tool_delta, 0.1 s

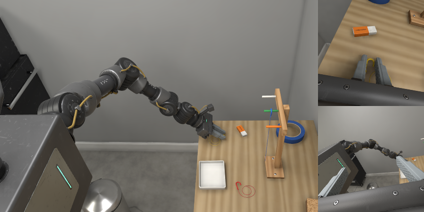R -62 520 234, -21 12 97, 97 16 19, 110. L 112 1067 917, 74 66 -11, -14 0 -99, 19. Camera 1082, -11 68 73, 99 16 0

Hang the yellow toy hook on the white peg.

R500500500 L504500495500500500481
